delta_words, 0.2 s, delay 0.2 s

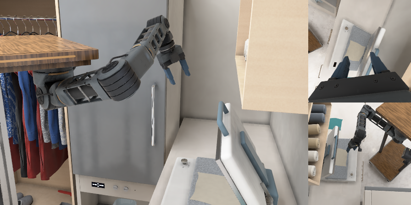R 107 271 1208, 41 90 12, 84 -43 33, 62. Camera 797, 0 30 95, 100 -1 0

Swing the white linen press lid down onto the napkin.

R right 63 down 26 near 49 tipaway 2 cw 17 tipright 5 close 3
